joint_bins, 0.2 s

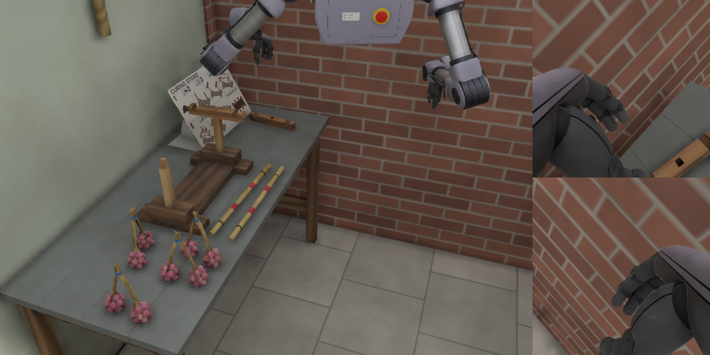R joints -38 19 124 7 -49 14, 283 -331 201, 0 0 -100, 100 0 0, 34, tips 15 22 124, 23 71 125, 5 71 125, -13 71 122, -33 72 109. L joints -10 47 123 54 -67 -10, 424 354 328, -1 -1 -100, -83 55 0, 52, tips 15 -13 124, 24 -81 126, 5 -81 125, -14 -81 122, -35 -81 109. Torso joints 636. Base. Camera -1612 140 1121, 82 9 -56, 9 -100 -3

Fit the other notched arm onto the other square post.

128 127 128 128 128 127 90 128 128 128 128 128 128 128 128 128 128 128 128 128 128 128 128 129 128 128 129 128 139 128 128 128 128 128 128 128 128 128 128 128 128 128 128 128 128 150 118 122
